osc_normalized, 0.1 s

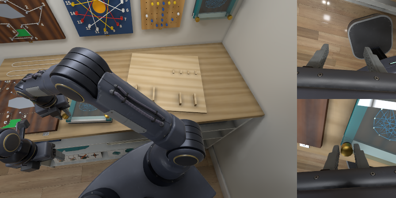R 493 109 75, 0 1 -100, -15 -99 -1, 29. L 311 201 121, 0 0 -100, -35 -94 0, 72. Base. Head -36 58. Camera 28 -39 689, 43 -31 -85, -59 -81 0

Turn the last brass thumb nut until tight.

[-0.001, -0.002, 0.002, -0.005, 0.004, 0.317, 0.47, 0.000, 0.000, 0.000, 0.000, 0.000, 0.000, -0.32, 0.000, 0.000, 0.000, 0.000, 0.000]
